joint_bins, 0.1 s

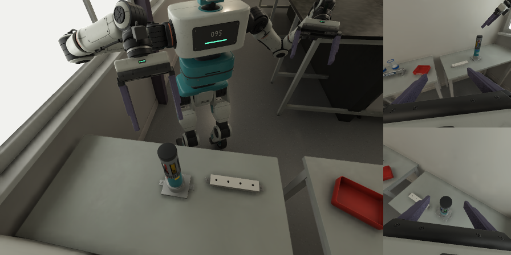R joints 113 68 -81 116 -99 86 48, 518 -313 1141, 65 1 -76, 0 -100 -1, 109. L joints -12 47 65 134 -72 89 -14, 352 331 1113, 70 -57 -42, -63 -78 2, 128. Torso joints 336. Base. Camera 842 -303 1487, -61 15 -78, 29 96 -4

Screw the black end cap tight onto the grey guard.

127 133 129 133 126 123 126 216 128 128 128 128 128 128 128 255 128 128 128 128
